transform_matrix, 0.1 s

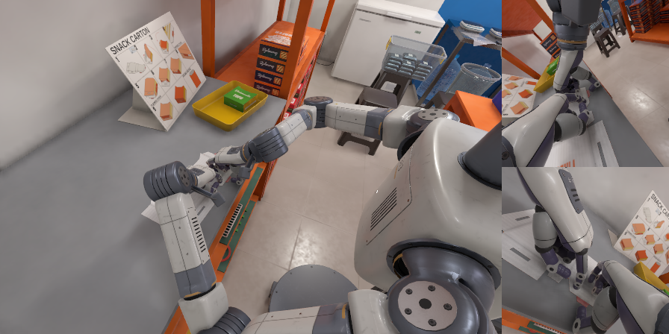R 522 -35 -2, 7 0 -100, 100 3 7, 29, tips 16 16 107, 16 78 107, 6 44 75, -10 40 66, -21 39 60. L 527 56 6, 1 -9 -100, -11 99 -9, 0, tips 33 -78 94, 29 -110 121, 5 -40 64, -10 -37 59, -22 -38 55. Base. Camera 282 397 579, 24 -65 -72, -88 -45 11
right matrix: -0.025 0.997 0.069 0.522 1.000 0.025 -0.001 -0.035 -0.003 0.069 -0.998 -0.002; gripper: 0.029; thumb: 0.016 0.016 0.107; index: 0.016 0.078 0.107; middle: 0.006 0.044 0.075; ring: -0.010 0.040 0.066; little: -0.021 0.039 0.060
left matrix: -0.994 -0.105 0.007 0.527 -0.106 0.991 -0.087 0.056 0.002 -0.087 -0.996 0.006; gripper: 0.000; thumb: 0.033 -0.078 0.094; index: 0.029 -0.110 0.121; middle: 0.005 -0.040 0.064; ring: -0.010 -0.037 0.059; little: -0.022 -0.038 0.055
base: 0.000 0.000 0.000

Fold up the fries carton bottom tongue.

right matrix: -0.024 0.997 0.072 0.524 1.000 0.024 -0.003 -0.035 -0.004 0.072 -0.997 -0.005; thumb: 0.017 0.016 0.107; middle: 0.006 0.044 0.074
left matrix: -0.994 -0.106 0.006 0.528 -0.106 0.990 -0.087 0.056 0.004 -0.088 -0.996 -0.006; thumb: 0.033 -0.079 0.094; index: 0.029 -0.110 0.122; little: -0.022 -0.038 0.054
